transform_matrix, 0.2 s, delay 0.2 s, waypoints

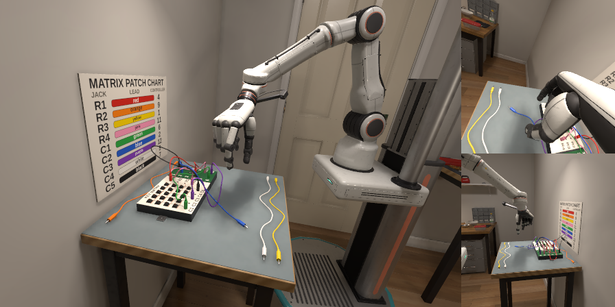R 560 257 173, -9 18 -98, 56 82 10, 46, tips 21 20 177, 21 113 178, 9 62 106, -14 57 94, -30 55 85. Base. Camera 587 861 413, 0 -94 -34, -100 -3 9
matrix: -0.825 0.557 -0.091 0.560 0.536 0.824 0.183 0.257 0.177 0.102 -0.979 0.173; gripper: 0.046; thumb: 0.021 0.020 0.177; index: 0.021 0.113 0.178; middle: 0.009 0.062 0.106; ring: -0.014 0.057 0.094; little: -0.030 0.055 0.085
base: 0.000 0.000 0.000

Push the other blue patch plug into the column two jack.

matrix: -0.695 0.653 -0.300 0.545 0.583 0.756 0.298 0.316 0.422 0.032 -0.906 0.098; thumb: 0.022 0.020 0.176; middle: 0.009 0.062 0.104; ring: -0.014 0.058 0.092
